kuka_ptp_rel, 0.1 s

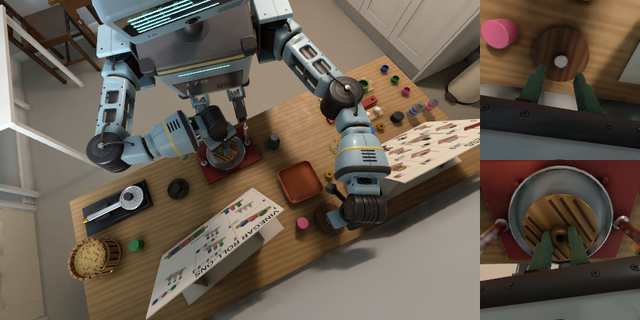R joints 117 13 -96 119 -93 84 80, 340 3 66, 0 0 -100, 45 -90 0, 23. L joints 116 27 -89 41 89 -88 25, 682 331 84, 1 0 -100, -19 98 0, 43. Torso joints 398. Base. Camera 706 65 851, -36 -1 -93, 19 98 -9

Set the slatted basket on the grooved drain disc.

R: GRIP(0.0)
L: PTP_REL {A1 -0.30, A2 0.09, A3 0.03, A4 0.31, A5 -0.11, A6 0.26, A7 0.22}
